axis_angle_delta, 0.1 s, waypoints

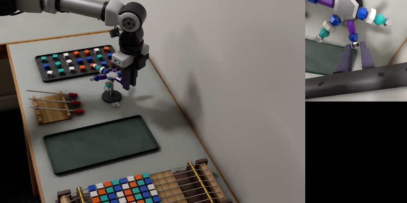R 822 -20 93, 0 0 -100, 94 35 0, 18. Base. Camera 280 -969 930, 43 64 -64, 86 -50 7

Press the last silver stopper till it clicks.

position: 0.0 0.0 0.7; rotation: -0.93 -0.13 -0.35 0.6
base: 0.0 0.0 0.0
